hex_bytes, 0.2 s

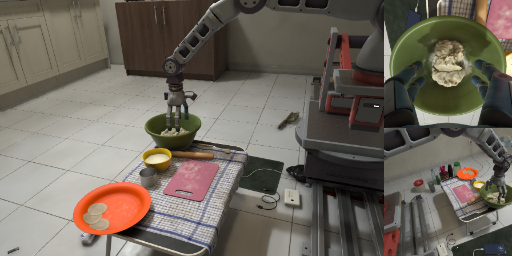R -82 514 1101, 0 100 0, -29 0 -96, 100, tips 19 -56 147, 18 60 147, -18 58 147, -18 -58 147. Camera 879, -2 44 90, 100 5 0

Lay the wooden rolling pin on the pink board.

90B89969A8017F07E45A480085E80080079B8008007A880A800858800
